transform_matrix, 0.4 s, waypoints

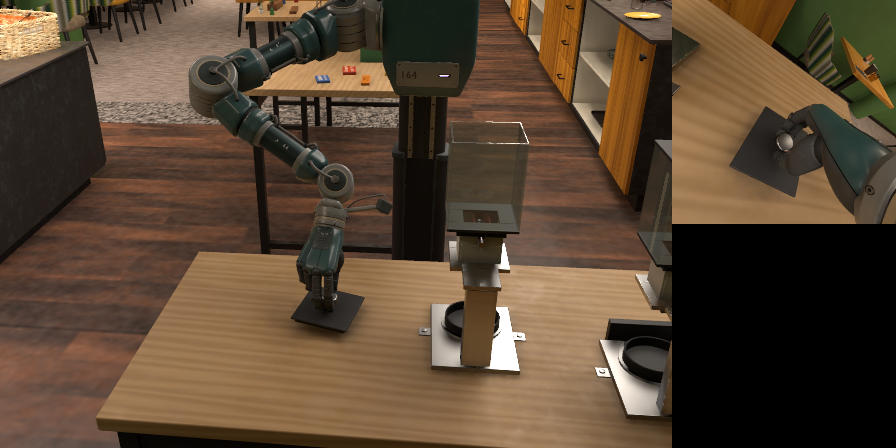R 492 -127 38, 0 1 -100, 99 -12 0, 18, tips 14 32 123, 24 67 125, 6 63 124, -9 40 59, -21 40 54. Base. Camera 1563 112 749, -88 -18 -45, -19 98 -2
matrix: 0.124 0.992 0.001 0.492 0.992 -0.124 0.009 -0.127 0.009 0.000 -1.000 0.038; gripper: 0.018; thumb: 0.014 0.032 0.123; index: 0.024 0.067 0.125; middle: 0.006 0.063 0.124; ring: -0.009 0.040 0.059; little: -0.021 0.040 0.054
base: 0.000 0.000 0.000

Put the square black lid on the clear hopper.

matrix: 0.125 0.992 0.000 0.492 0.992 -0.125 0.009 -0.127 0.009 -0.001 -1.000 0.089; gripper: 0.003; thumb: 0.018 0.058 0.113; index: 0.021 0.050 0.120; middle: 0.006 0.052 0.119; ring: -0.010 0.041 0.056; little: -0.021 0.041 0.051
